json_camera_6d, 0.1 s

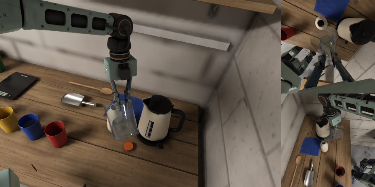R -67 41 645, -1 85 53, 91 -22 35, 21. Camera 764, 10 -73 -68
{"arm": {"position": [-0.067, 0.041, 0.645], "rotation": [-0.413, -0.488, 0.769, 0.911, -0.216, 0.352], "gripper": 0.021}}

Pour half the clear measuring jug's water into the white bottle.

{"arm": {"position": [-0.071, 0.032, 0.647], "rotation": [-0.414, -0.435, 0.800, 0.910, -0.216, 0.353], "gripper": 0.000}}
